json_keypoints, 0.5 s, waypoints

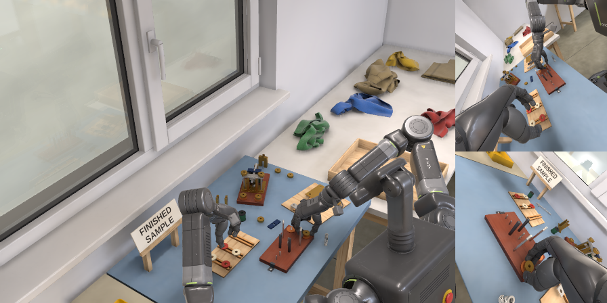R 418 -62 34, 0 0 -100, 77 64 0, 18, tips 14 31 124, 24 63 126, 6 64 124, -9 40 61, -20 39 55. L 451 255 191, 0 0 -100, -25 97 0, 39, tips 15 -20 125, 24 -74 125, 7 -74 126, -10 -40 66, -22 -39 59. Base. Camera -361 931 1167, 64 -54 -54, -67 -75 -4
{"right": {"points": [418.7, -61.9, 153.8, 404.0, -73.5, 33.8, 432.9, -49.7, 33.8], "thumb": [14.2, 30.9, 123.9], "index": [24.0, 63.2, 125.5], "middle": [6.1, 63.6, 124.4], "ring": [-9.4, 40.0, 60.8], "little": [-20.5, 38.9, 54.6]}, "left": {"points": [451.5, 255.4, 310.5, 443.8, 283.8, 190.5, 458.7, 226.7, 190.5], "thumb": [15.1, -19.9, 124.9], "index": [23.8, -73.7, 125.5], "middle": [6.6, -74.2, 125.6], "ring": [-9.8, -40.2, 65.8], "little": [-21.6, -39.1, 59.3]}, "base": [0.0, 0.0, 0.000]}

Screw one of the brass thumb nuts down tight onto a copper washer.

{"right": {"points": [420.4, -61.3, 154.5, 409.4, -57.1, 34.5, 430.9, -64.5, 34.4], "thumb": [16.1, 41.9, 121.0], "index": [22.7, 56.3, 123.6], "middle": [6.1, 60.3, 123.1], "ring": [-10.2, 40.5, 57.1], "little": [-20.9, 40.4, 51.9]}, "left": {"points": [451.5, 255.3, 310.7, 443.9, 283.8, 190.7, 458.8, 226.5, 190.7], "thumb": [14.9, -19.9, 125.0], "index": [23.8, -73.8, 125.5], "ring": [-9.8, -40.1, 65.2], "little": [-21.5, -39.3, 59.5]}}
